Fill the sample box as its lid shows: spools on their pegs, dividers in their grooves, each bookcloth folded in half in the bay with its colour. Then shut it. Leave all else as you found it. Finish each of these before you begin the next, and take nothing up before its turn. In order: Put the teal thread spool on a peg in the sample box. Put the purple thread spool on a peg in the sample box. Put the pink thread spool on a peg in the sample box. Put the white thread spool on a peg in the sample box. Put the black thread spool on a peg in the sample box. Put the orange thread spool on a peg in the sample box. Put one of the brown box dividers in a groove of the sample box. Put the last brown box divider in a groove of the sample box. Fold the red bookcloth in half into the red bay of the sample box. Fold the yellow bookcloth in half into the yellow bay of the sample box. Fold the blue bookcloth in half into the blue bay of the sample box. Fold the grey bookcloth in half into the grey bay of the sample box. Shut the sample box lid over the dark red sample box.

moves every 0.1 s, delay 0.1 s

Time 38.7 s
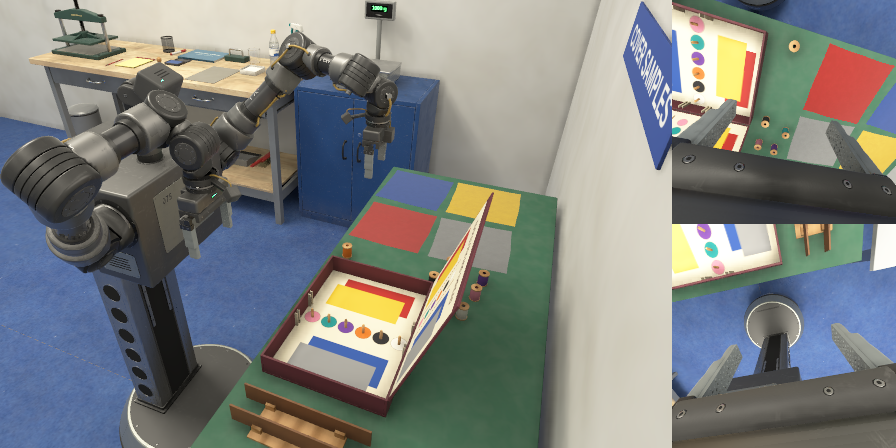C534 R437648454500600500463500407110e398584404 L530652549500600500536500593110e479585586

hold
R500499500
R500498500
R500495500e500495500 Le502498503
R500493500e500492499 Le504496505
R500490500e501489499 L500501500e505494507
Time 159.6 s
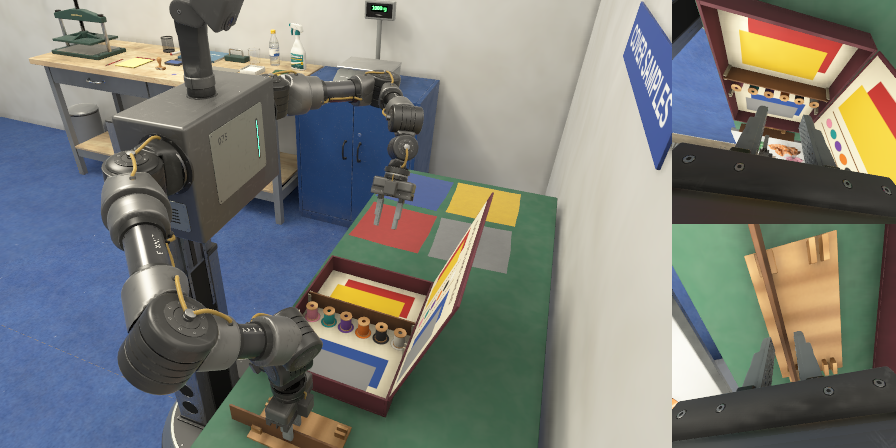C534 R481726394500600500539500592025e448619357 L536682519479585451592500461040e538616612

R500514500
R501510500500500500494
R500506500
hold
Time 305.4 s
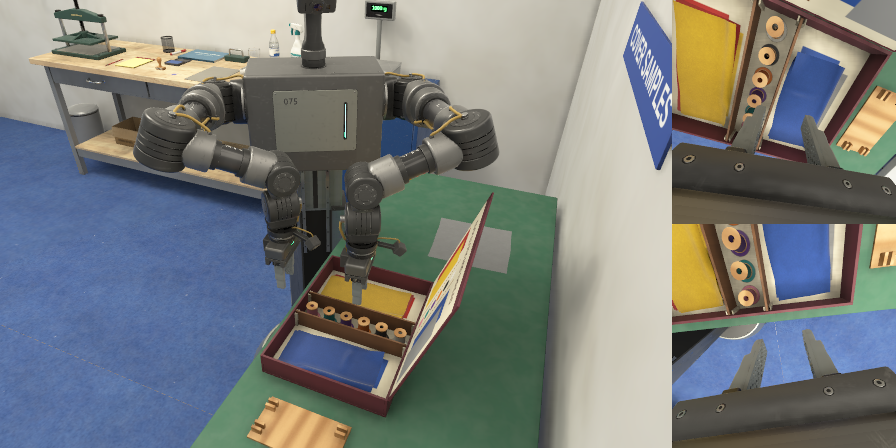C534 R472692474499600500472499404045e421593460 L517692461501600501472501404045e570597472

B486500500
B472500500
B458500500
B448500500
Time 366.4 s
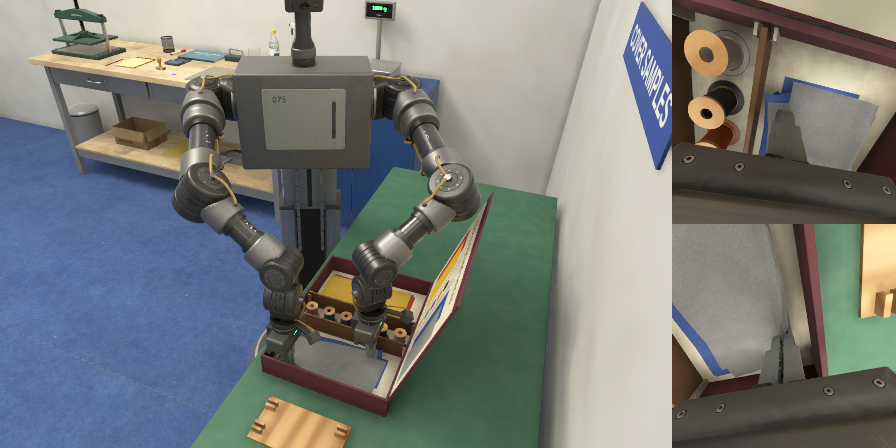C534 R474734445500600500461500408002e431627468 L525734452504600500462501407000e567629474

L500501507503498499500
L500503506502499499500
L500505502
L500505501
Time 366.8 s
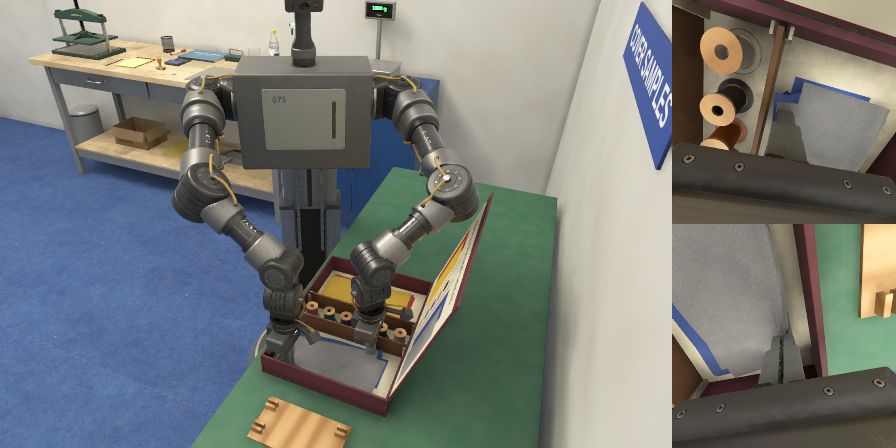C534 R474734445500600500461500408002e431627468 L525734454505600503464505407000e567629474

L500504500
hold
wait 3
L500501500
hold
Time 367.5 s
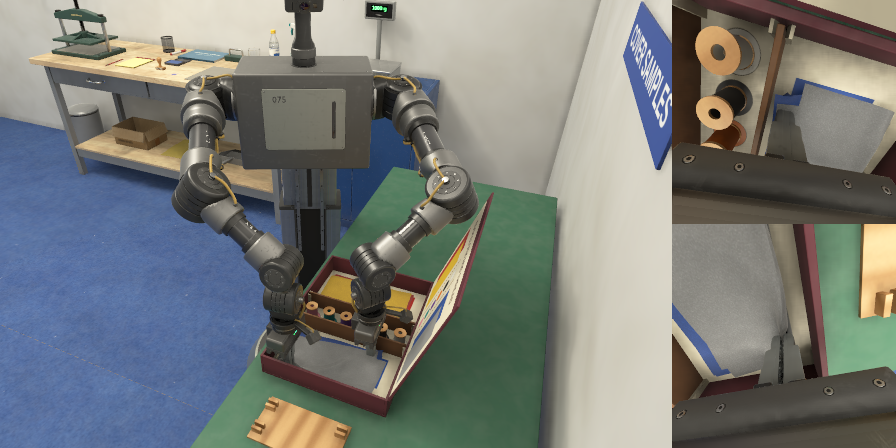C534 R474734445500600500461500408002e431627468 L525735454505600503464505407000e566630474

L500502500
hold
L500502501
hold
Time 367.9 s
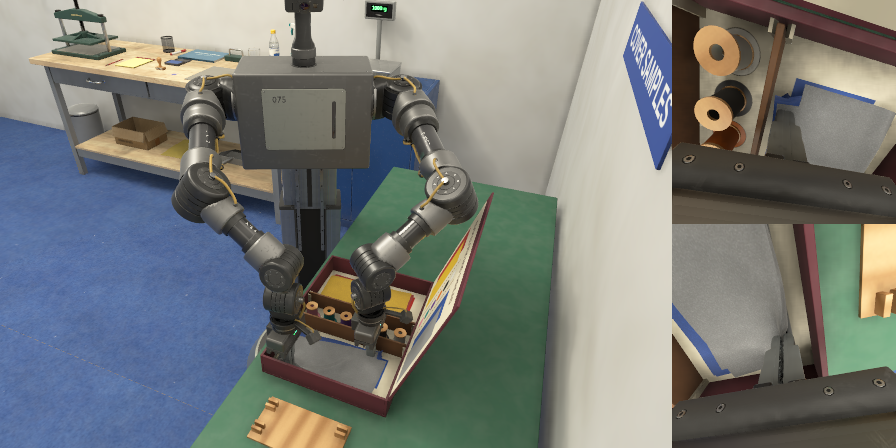C534 R474734445500600500461500408002e431627468 L525736454505600503464505407000e566631474

L500502500
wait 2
L500501499
L501501498501501500500
L502501496
L503501495500502500500
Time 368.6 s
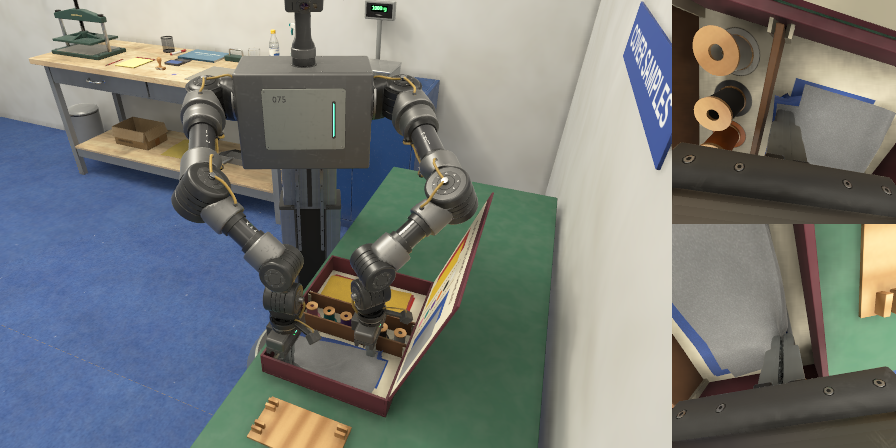C534 R474734445500600500461500408002e431627468 L525736454505600503464505407000e566631474

L502501494
L503502494500502499500
L502501495500502499500
L503501495500502500500
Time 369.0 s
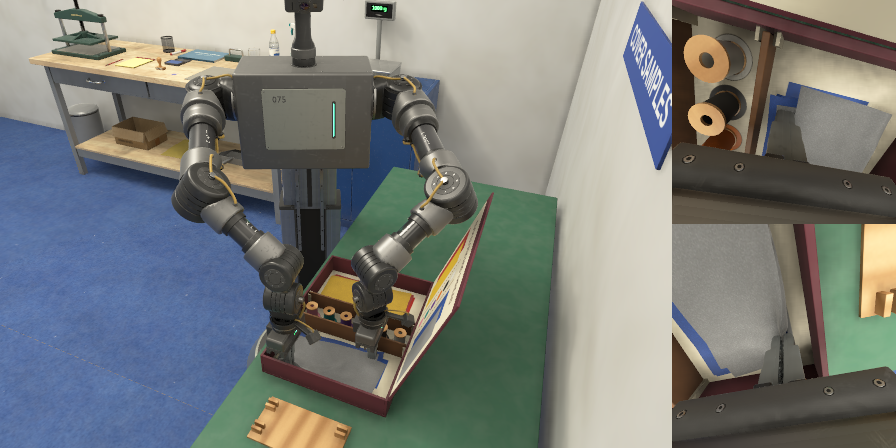C534 R474734445500600500461500408002e431627468 L526736452505600504462505408000e565631474

L502502496500502500500
L502502497
hold
hold
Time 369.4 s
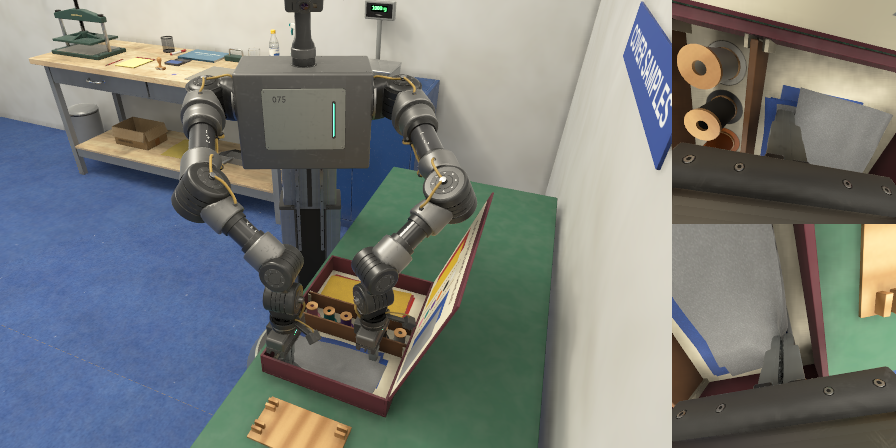C534 R474734445500600500461500408002e431627468 L527736451505600503459505409000e565630474

hold
R500501500501500500504
R500501500501501500507 L501501499
R500500500
R500499500500500501506
hold
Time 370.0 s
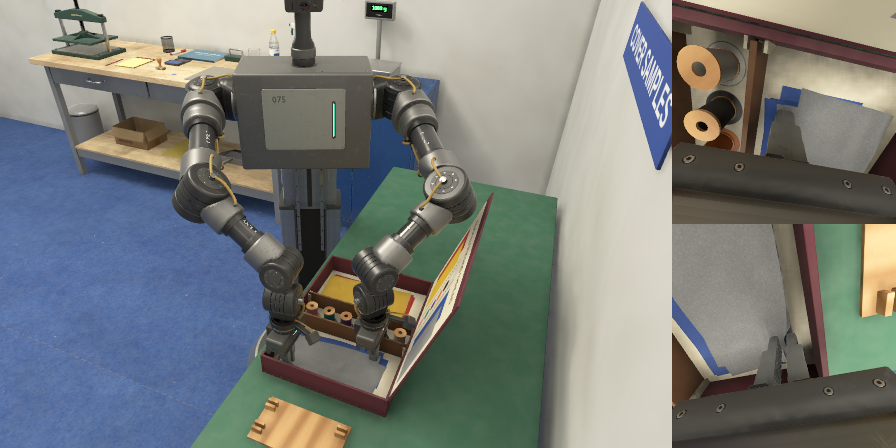C534 R474734445500600501461501408008e431627469 L527736451505600504459505409000e565630474

R501498500
R500497499
R500495499
R499491499
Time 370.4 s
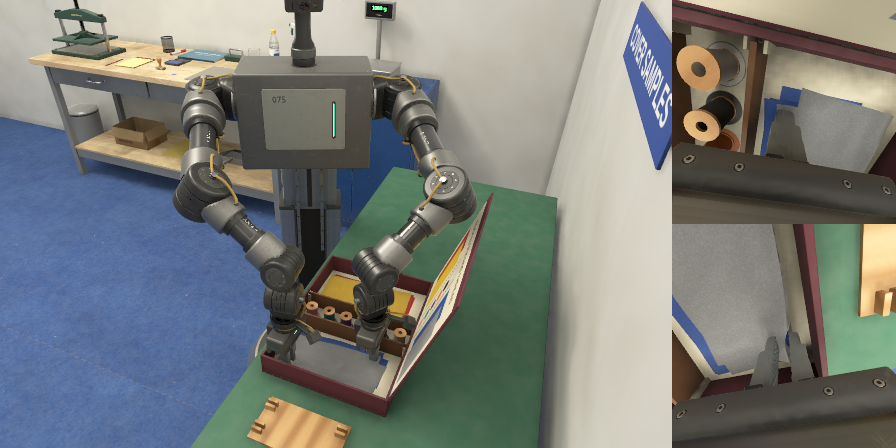C534 R474733445500600501461500408014e431626468 L527736451505600503459505409000e565630474

R500488500
R501487501
R503487503500500500496
R507491506
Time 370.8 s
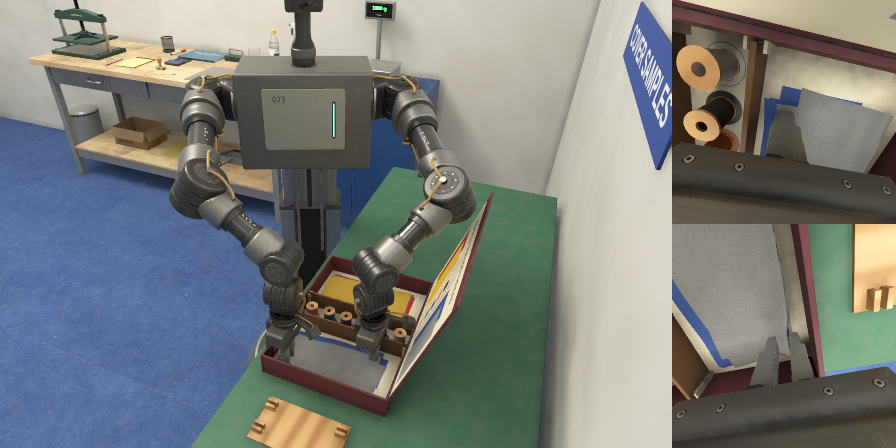C534 R474729445500600501461500408014e430623468 L527736451505600503459505409000e565630474

R511496510500500500493
R515499512
R516500513500500500495
R516502514
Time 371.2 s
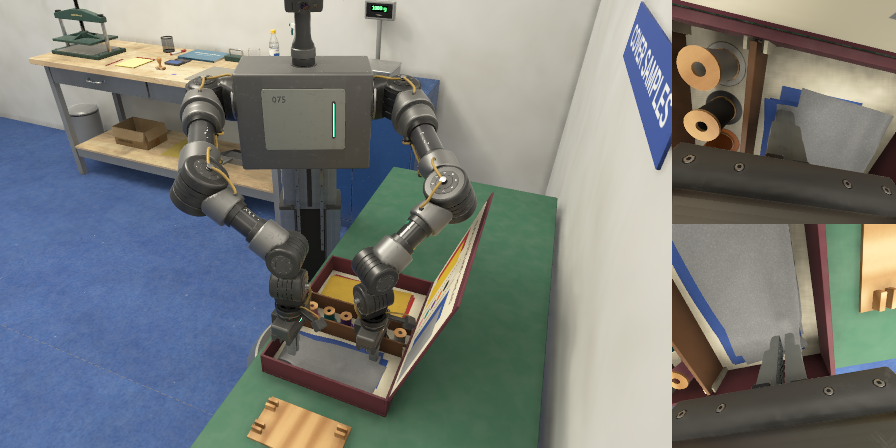C534 R478727448500600500461500408005e432622468 L527736451505600503459505409000e565630474

R514503514
R513505513
R512506512
R510506511
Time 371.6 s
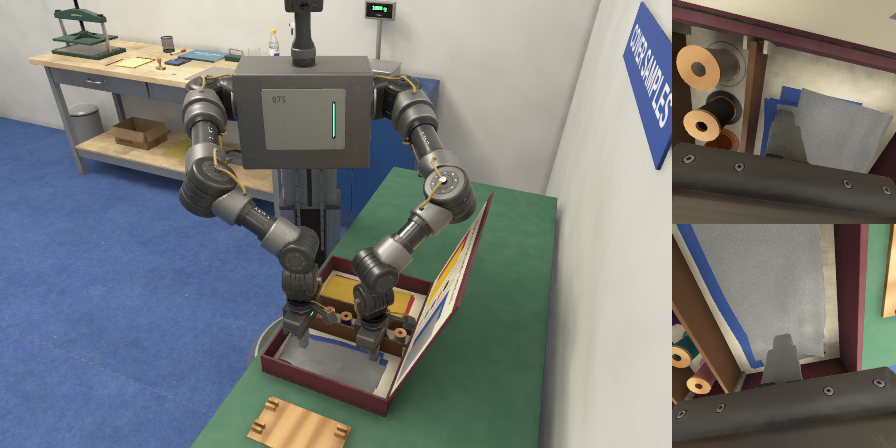C534 R484728454500600500461500408000e436624469 L527736451505600503459505409000e565630474

R509507510
R507508507
R504510504e506505503
R502511502e506504502
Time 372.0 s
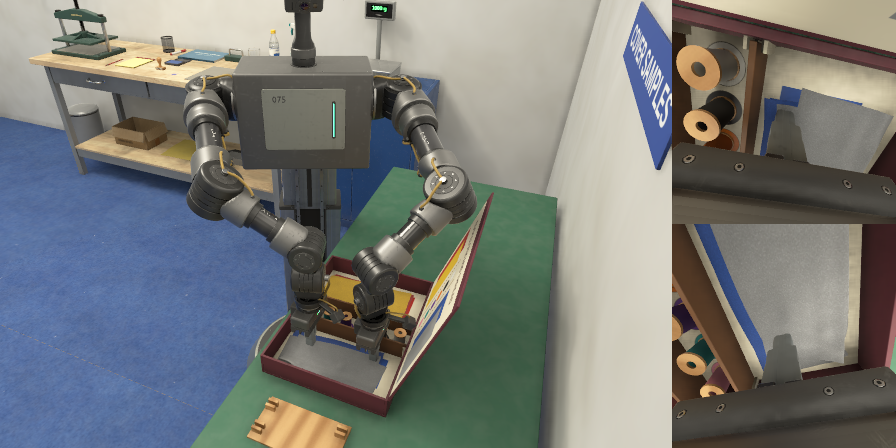C534 R487731458500600500461500408000e439626470 L527736451505600503459505409000e565630474

R500511501e504506502
R500509500
R500506499 L500502499
hold
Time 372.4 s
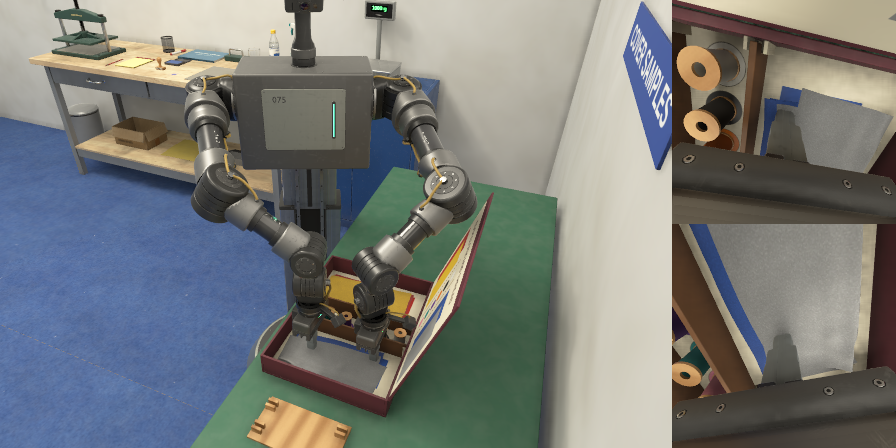C534 R488734458500600500461500408000e440629471 L527736451505600503459505409000e565630474

R500501500 L500501500
hold
hold
hold
hold
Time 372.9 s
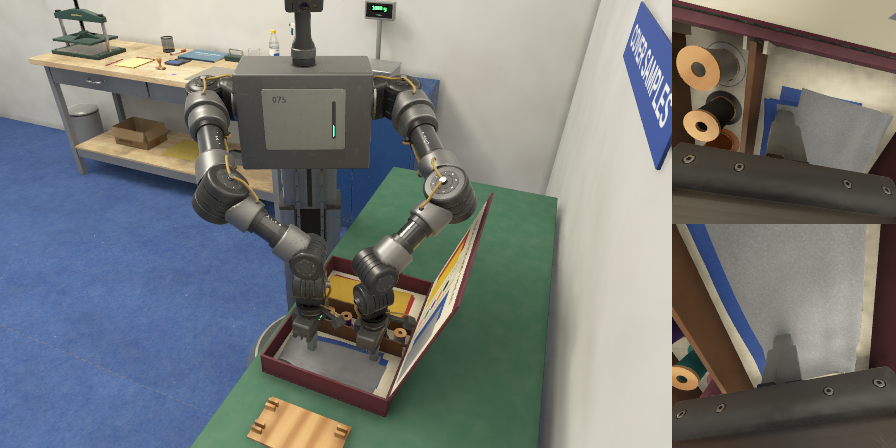C534 R488735458500600500461500408000e440629471 L527736451505600503459505409000e565630474

hold
R500501500
hold
R500501500
R500501499
hold
